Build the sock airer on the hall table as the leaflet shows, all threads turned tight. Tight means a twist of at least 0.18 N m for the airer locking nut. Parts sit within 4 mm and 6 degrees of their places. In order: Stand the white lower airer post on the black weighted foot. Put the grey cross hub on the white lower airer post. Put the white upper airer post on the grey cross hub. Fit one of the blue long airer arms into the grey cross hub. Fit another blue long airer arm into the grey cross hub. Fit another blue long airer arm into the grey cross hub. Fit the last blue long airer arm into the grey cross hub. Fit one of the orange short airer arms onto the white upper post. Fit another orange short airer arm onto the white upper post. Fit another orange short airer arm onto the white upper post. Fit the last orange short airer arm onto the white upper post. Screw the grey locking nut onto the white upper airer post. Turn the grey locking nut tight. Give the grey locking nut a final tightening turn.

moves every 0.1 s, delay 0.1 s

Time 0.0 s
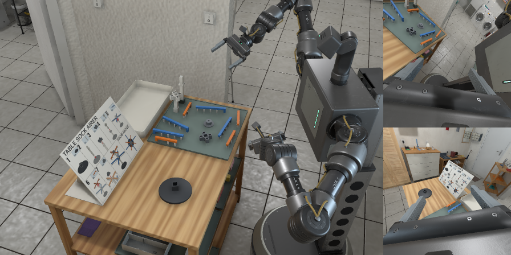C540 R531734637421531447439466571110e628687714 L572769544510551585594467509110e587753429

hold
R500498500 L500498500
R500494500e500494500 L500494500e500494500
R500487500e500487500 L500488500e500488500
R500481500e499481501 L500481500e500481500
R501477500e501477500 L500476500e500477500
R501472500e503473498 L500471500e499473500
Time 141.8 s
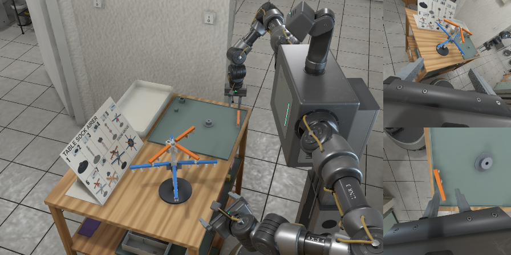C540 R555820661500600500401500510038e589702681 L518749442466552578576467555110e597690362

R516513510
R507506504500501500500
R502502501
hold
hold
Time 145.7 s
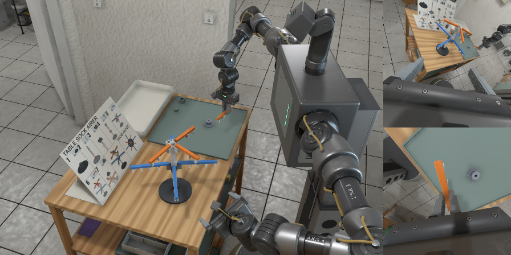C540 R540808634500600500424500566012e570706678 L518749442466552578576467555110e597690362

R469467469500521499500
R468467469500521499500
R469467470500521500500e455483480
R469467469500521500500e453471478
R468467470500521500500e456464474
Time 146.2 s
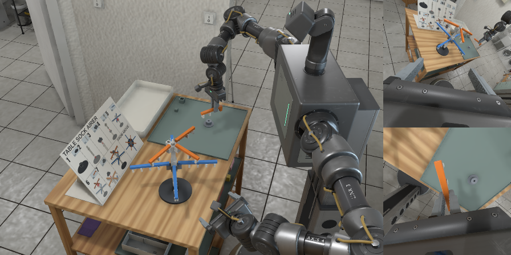C540 R524791619500600500453500588012e550702671 L518749442466552578576467555110e597690362

R469468470500521500500e459462471
R469469470500521500500e464466471
R470470469500521500500e467468469
R471472468500521500500e470469468
R473474467500521500500e473473467
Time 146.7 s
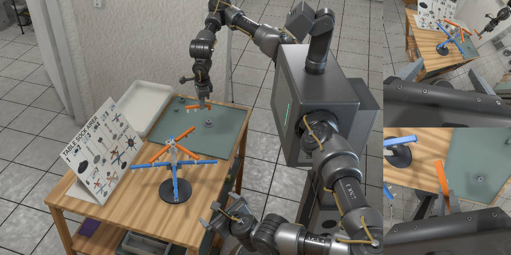C540 R509776604500600500487500599012e530685657 L518749442466552578576467555110e597690362

R473475465500521500500
R474477464499521500500
R476480463499520500500e479478464
R478483462500520500500e479477460
R480487461500520500500e480483459
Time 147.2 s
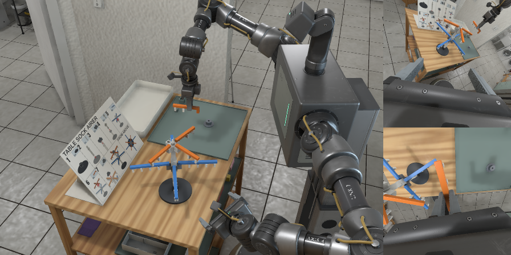C540 R496764586500600500523500597012e518673640 L518749442466552578576467555110e597690362

R482491458500521500500
R485496456500521501500
R489502455500520501500
R492507457499517501500
R496508467499513500500
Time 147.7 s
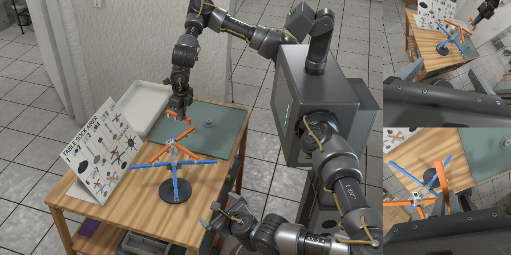C540 R488762562500600500558500582012e506670616 L518749442466552578576467555110e597690362

R499506479499508500500
R501504491
R501501498500501500500
hold
hold
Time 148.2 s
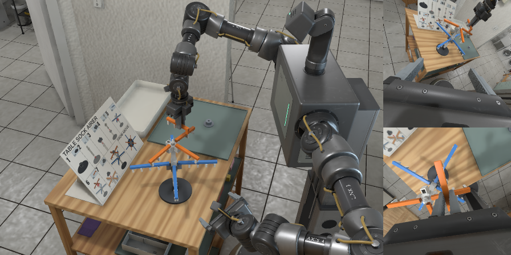C540 R488764556500600500564500577012e504672611 L518749442466552578576467555110e597690362

hold
R494500498
R488501495
R478502492
R469502489e495500479
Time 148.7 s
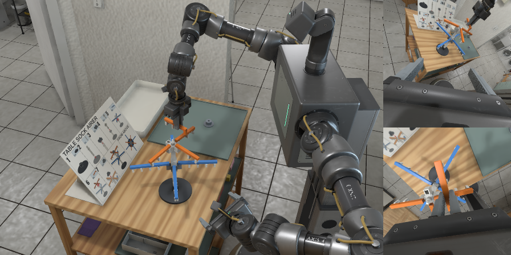C540 R485764555500600500564500577012e504672609 L518749442466552578576467555110e597690362

R465502487
R465503487
R474505491
R484506495
R494507498
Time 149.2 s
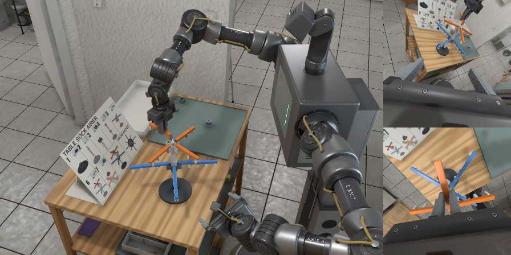C540 R469766549501600500564500577012e501674598 L518750442466552578576466555110e597690362

R498507500
R500507501
R500507500
R500507500
R500507500
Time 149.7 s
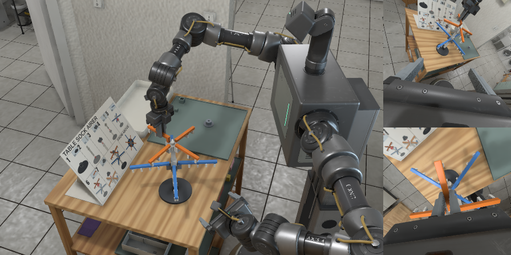C540 R468770549500600500564500577012e500677596 L518749442466552578576467555110e597690362

R500509501
R501510501
R501508501
R500505500
hold
